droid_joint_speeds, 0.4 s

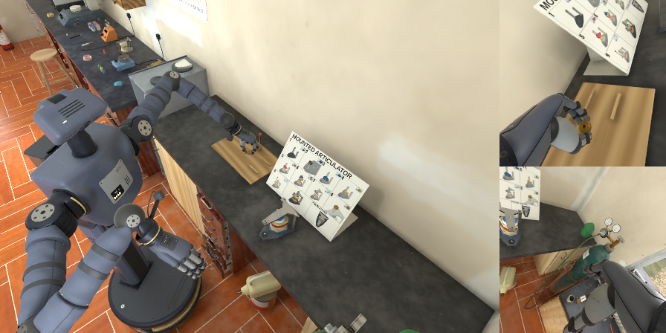R joints 92 54 -66 126 -109 98 -113, 473 -188 1170, 0 0 -100, 100 0 0, 96, tips 15 -12 123, 21 106 124, 4 106 125, -13 107 122, -28 104 102. L joints 27 99 -57 104 60 -30 48, 436 552 924, -1 0 -100, -96 -29 1, 16, tips 15 -31 124, 25 -62 126, 6 -64 125, -10 -41 57, -22 -41 52. Torso joints 738. Base. Camera 780 -496 1973, -21 65 -73, 95 30 -1

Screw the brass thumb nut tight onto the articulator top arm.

[0.00, -0.01, 0.00, 0.00, 0.00, 0.00, 0.00, 0.00, 0.000, 0.000, 0.000, 0.000, 0.000, 0.000, 0.000, 0.000, 0.000, 0.000, 0.000, 0.000, 0.000, 0.000, 0.000, 0.23, -0.25, 0.28, 0.23, -0.41, -1.37, 1.30, 0.98, 0.000, 0.000, 0.000, 0.000, 0.000, 0.000, 0.000, 0.000, 0.000, -0.001, -0.003, -0.002, 0.000, 0.000, 0.000, -0.001, 0.000, 0.000, 0.000]
